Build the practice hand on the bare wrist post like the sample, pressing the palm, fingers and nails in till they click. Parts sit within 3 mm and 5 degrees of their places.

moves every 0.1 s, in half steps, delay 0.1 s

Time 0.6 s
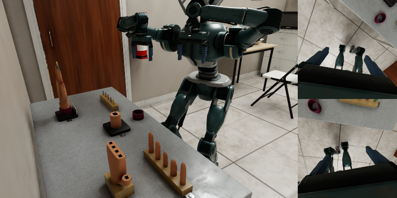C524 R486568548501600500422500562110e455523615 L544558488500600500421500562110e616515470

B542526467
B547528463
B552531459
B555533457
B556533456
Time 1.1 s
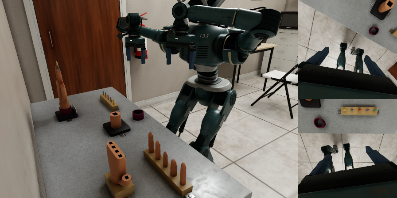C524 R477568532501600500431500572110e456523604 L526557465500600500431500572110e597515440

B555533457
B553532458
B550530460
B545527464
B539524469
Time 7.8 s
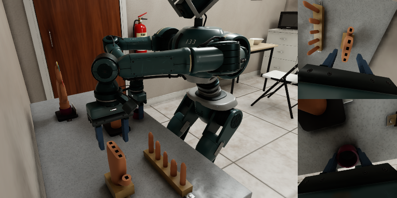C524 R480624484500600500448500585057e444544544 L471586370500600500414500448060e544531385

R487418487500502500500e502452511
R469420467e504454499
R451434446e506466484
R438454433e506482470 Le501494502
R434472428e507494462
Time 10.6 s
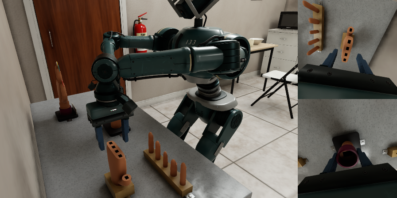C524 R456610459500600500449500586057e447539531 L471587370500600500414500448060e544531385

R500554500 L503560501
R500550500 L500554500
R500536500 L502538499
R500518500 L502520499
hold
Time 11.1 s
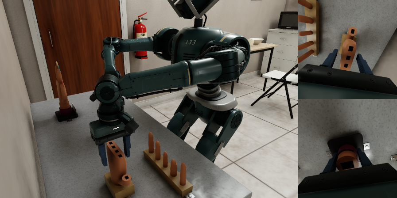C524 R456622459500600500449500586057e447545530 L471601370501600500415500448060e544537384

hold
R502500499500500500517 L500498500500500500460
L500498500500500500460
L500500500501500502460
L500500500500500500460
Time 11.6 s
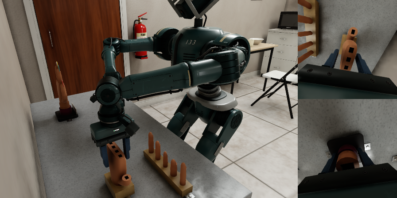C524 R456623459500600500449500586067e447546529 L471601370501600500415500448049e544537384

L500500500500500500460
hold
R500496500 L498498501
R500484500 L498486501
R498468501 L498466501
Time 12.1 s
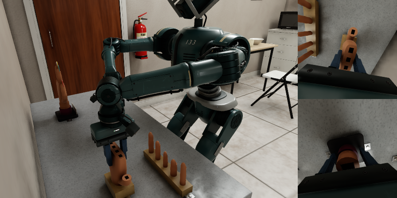C524 R456622459500600500449500586074e447545529 L471601370500600500415500448034e544537384

R503442505 L499438503
R507420510498500501536 L500416507
R515408519496500505500e499442527 L496408524e499454510
R522406526495500510500 L492414543
R529408534493502512500 L488436570
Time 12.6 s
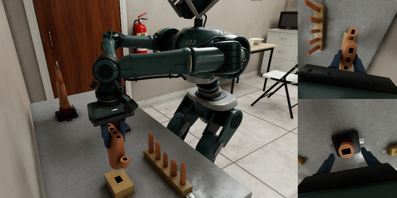C524 R458605461498600499449500586086e446536534 L471584372500600500415500448034e545529385

R535412539492502513500 L482460590
R537412543493502514500 L482484600
R537412543494502513500 L483498602
R536412541493500512500e516444540 L483506602
R536412541492500513500e521442539 L481506603
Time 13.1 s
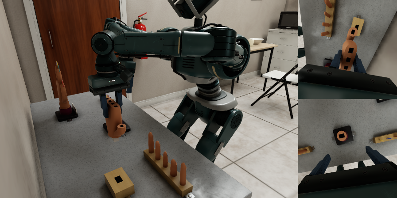C524 R467581471485599492450500587110e448520545 L467575396500600499415500448034e541523389

R537414543493502514500 L481504603
R537414543493502514500 L483504602e461488532
R537412543493502512500 L483506599e461488535
R537412543493502512500 L482506597e458490539
R535418539493500512500 L484506589
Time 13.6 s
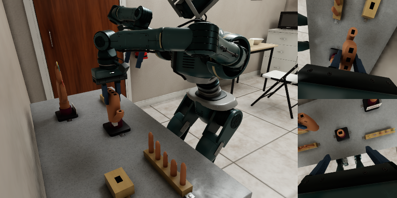C524 R477556483472595484451500587110e455506556 L462577424500600499415500448034e531521397

R530428535493500512500 L487508575
R524446525497500509500 L490508554
R514466515499502506500 L494506535
R506484506 L496502517
R501496502500500500500
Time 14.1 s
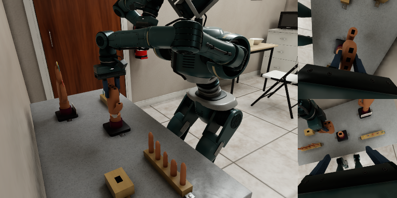C524 R484539491463591480452500587110e461497562 L458580442500600500415500448034e523520405

hold
hold
L498500516
L496502534
L492504553
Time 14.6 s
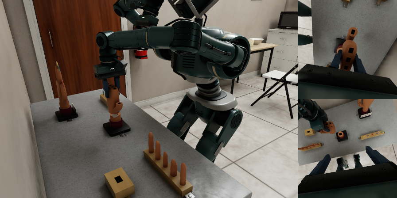C524 R485539491463591480451500587110e461497562 L458580444500600500415500448034e522520406

L491508563
L493512552
L496512531
L499512513
L499512503
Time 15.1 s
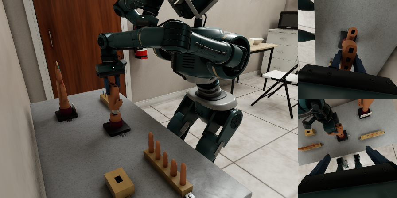C524 R484539491463591480452500587110e461497562 L456583457500600500415500448034e517521413

L500514500
L500516500
L500510500
hold
hold
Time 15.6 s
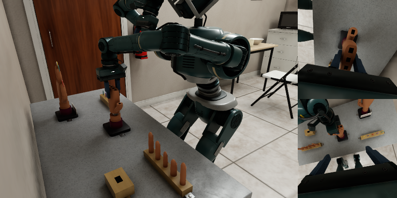C524 R484539491463591480451500587110e461497562 L456587458500600500415500448034e516523413

L500514500
L500530500
L502538499
L502534499
L502538499
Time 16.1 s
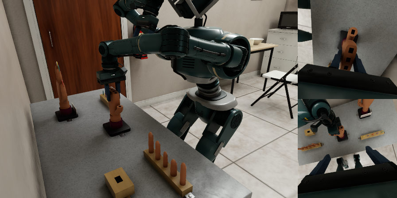C524 R485539491463591480451500587110e461497562 L456590458500600500415500448034e515525413

L500536500
L500522500
L500508500
L500506500
hold
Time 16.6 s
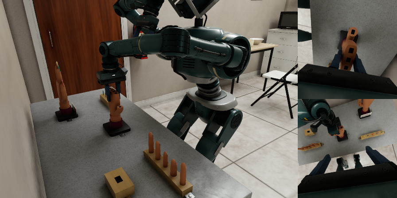C524 R485539491463591480452500587110e461497562 L456590457499600500415500448034e516525412

hold
hold
L500500500
L500494500
hold
hold
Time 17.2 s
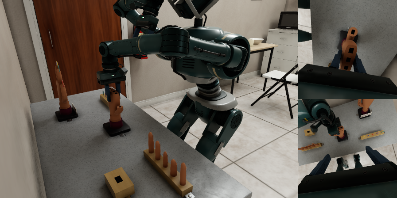C524 R484539491463591480452500587110e461497562 L456590457500600500415500448034e516525412

L500496500499500498522
hold
hold
hold
hold
hold
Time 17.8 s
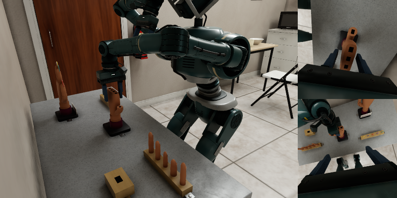C524 R485539491463591480452500587110e461497562 L456590457500600499415500448056e515525413

L500498500
L502484499e506486501
L506468494500500500484e511476498
L516450477
L528444458
L545470437
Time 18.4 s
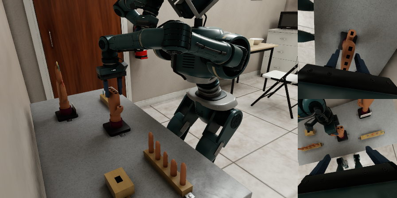C524 R484539491463591480451500587110e461497562 L458583455500600499415500448042e518520411

L559500421
L565518413
L563522414
L561524415
L563524414e580512448
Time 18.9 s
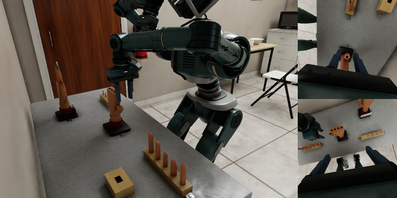C524 R485539491463591480451500587110e461497562 L473582434500600500415500448040e536520394

L564522415
L563522414
L563524414
L561524415
L561522415500500500500
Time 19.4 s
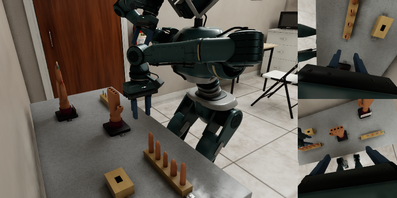C524 R485539491463591480451500587110e461497562 L490588410500600499415500448040e558526381

L561522415e583522484
L563524414e580522491
L560526416e575528494
L553534427e558528498
L541542442e540522500
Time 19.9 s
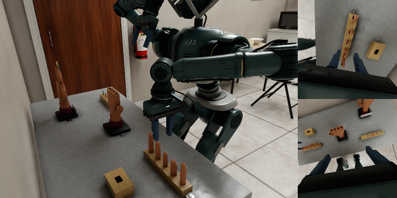C524 R485539491463591480451500587110e461497562 L507595387500600500415500448040e581533377

L527540461
L515532479
L505516492
L501504497
hold
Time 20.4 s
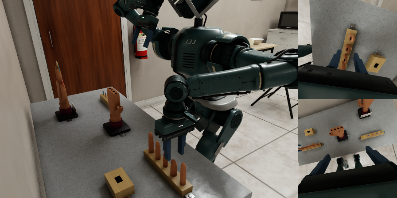C524 R485539491463591480452500587110e461497562 L514604377500600500415500448040e588537377

hold
L499510498
L501522497
L499536496
L499542496
L501538497
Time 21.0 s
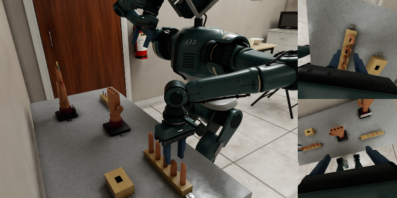C524 R485539491463591480451500587110e461497562 L514608377500600499415500448040e587539376

L500526500
L498512501
L500504500
hold
L500500500500500500460
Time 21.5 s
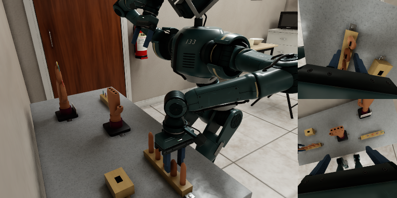C524 R485539491463591480451500587110e461497562 L514614376500600499415500448040e586540376

hold
hold
hold
hold
hold
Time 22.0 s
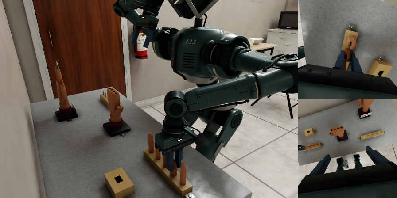C524 R485539491463591480452500587110e461497562 L514614376500600499415500448019e586540376

L500498500
L500486500
L500468500
L499444503
L495426508
L482420524e485468503
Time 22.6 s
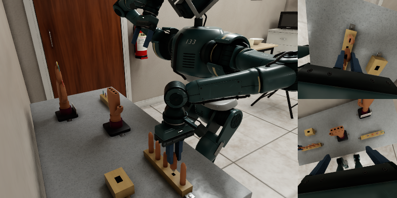C524 R485539491463591480452500587110e461497562 L513605377500600499415500448019e587539376

L468424542
L455440560
L447460573
L440468577
L440472577
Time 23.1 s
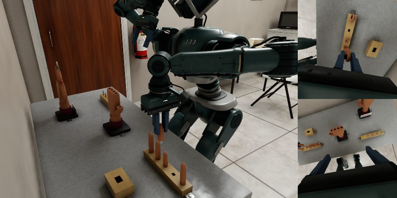C524 R485539491463591480452500587110e461497562 L502589391500600499415500448019e578531377

L441472579e425468517
L441472579e424466523
L441472579e422472527
L441474579e423476531
L441474579e424476537
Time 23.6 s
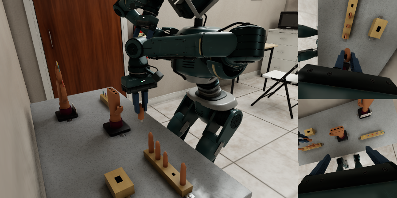C524 R485539491463591480452500587110e461497562 L486581413500600499415500448019e557522382

L440476577e426476544
L441482579
L442490580
L447498573
L455504563
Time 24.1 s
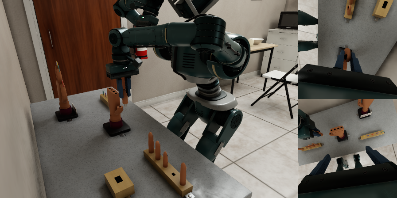C524 R485539491463591480452500587110e461497562 L470576435500600499415500448019e536517395

L471512543
L484518523
L493514507
hold
hold
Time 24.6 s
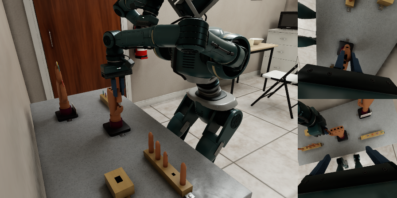C524 R485539491463591480451500587110e461497562 L464579443500600500415500448019e527519402

hold
L502502499
L504506499
L504510499
L500512500
L500516500
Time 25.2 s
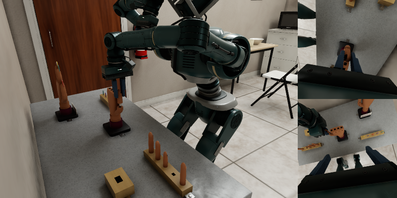C524 R485539491463591480451500587110e461497562 L465581443500600500415500448019e527519401

L500520500
L502524499
L503524501
L501522502
L503528501
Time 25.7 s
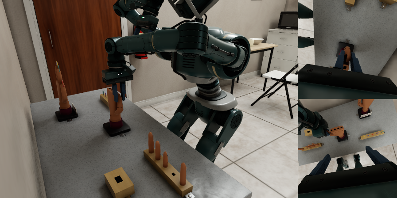C524 R485539491463591480452500587110e461497562 L465585443499600499415499448019e527521401

L503530501
L503526501
L503516501
L503506501
L503504501
hold
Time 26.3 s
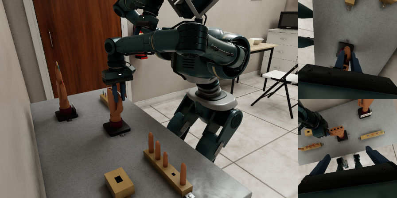C524 R484539491463591480452500587110e461498562 L465585443499600499415499448019e527521401

hold
hold
L503500501
L503496501
hold
hold
L503496501501500497517
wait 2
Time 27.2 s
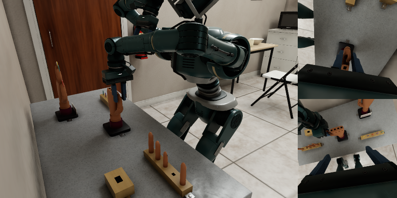C524 R485539491463591480451500587110e461497562 L465585443500600500415500448030e527521401

hold
L502498499e503492501
L508496487
L519494471500500500504
L536496448
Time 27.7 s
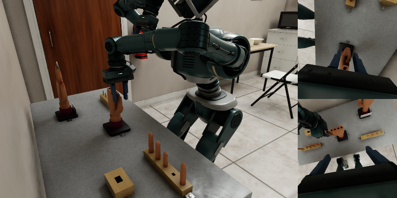C524 R485539491463591480451500587110e461497562 L466584441501600500415500448036e527520400

L550498430
L562506419
L567516416
L567524416e585514454
L564526415
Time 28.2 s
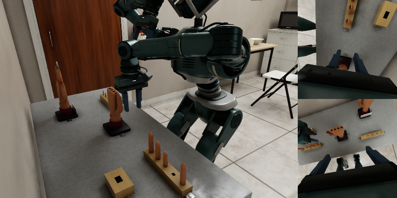C524 R485539491463591480451500587110e461497562 L481586421500600500415500448040e545522387

L564526415
L565528417
L565528417
L562530419500500500500e583524484
L554538429
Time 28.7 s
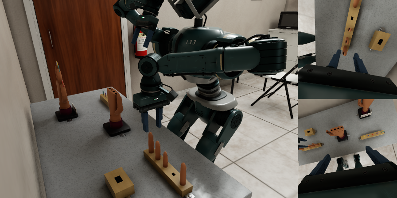C524 R485539491463591480451500587110e461498562 L499594398500600500415500448040e569529378

L543544441
L529542460
L515532479
L505518492
hold
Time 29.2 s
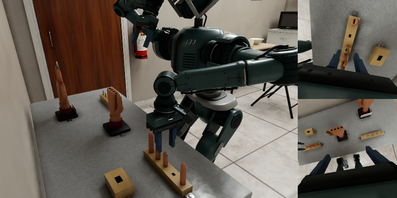C524 R485539491463591480452500587110e461497562 L508604386500600500415500448040e581535376

hold
hold
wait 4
L498510501
L500522500
L500534500
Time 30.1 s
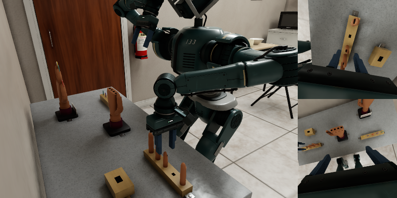C524 R485539491463591480452500587110e461497562 L508605386500600500415500448040e581536376

L499542498
L500538500
L500526500
L500512500
hold
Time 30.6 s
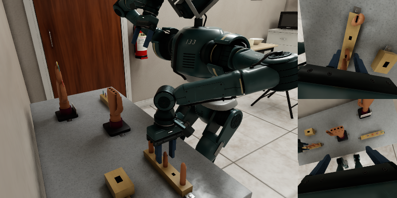C524 R485539491463591480451500587110e461497562 L508614386500600500415500448040e579539376

hold
L500500500500500500460
hold
hold
hold
hold
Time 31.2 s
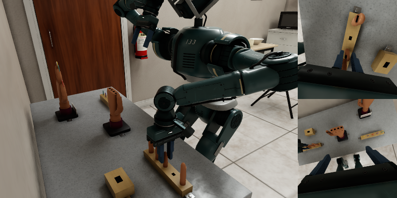C524 R485539491463591480451500587110e461497562 L508614386500600500415500448019e579539376

hold
L500496500
L500484500
L500464500
L500436500e509476503
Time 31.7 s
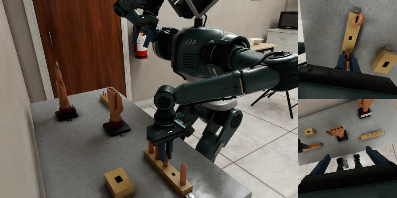C524 R484539491463591480452500587110e461497562 L508613386500600500415500448014e579538376

L498414501
L490402511
L480402525
L464416547
L450436566e438456511
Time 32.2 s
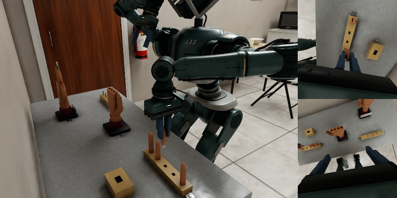C524 R485539491463591480452500587110e461497562 L506590389500600500415500448014e580531377

L441452579e425456517
L439460583e422460522
L437464584e420464528
L437464584
L437464584
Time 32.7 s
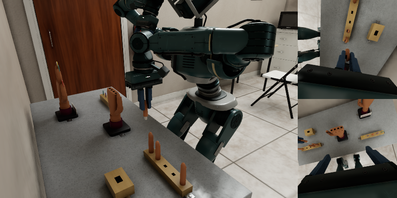C524 R485539491463591480452500587110e461497562 L490576410500600500415500448014e560520383

L437466584
L437466584
L439468585e426474558
L437474586500502500500e427478564
L438482588e428486569
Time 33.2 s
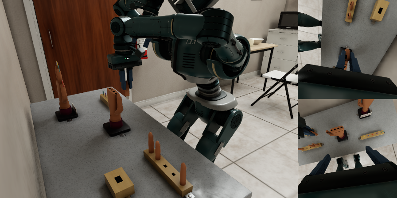C524 R485539491463591480452500587110e461497562 L473567433501600500415500448014e538513396

L437492591e431494574
L439498590
L444500582
L450502573
L464512552
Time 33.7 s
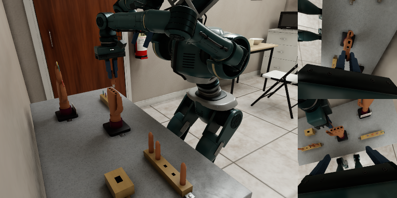C524 R484539491463591480452500587110e461497562 L457564457501600500414501448014e519511417

L481520529
L492514510
hold
hold
hold
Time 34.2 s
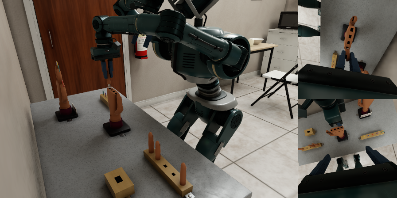C524 R485539491463591480451500587110e461497562 L451567465501600500414501448014e514514424

hold
L502500499
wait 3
L499504498
L499506498
L500510500
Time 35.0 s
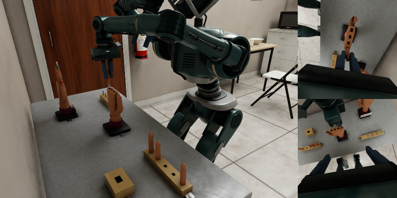C524 R485539491463591480452500587110e461497562 L452568465501600500414501448014e514514424

L500512500
L500516500
L500520500
L500524500
L500524500
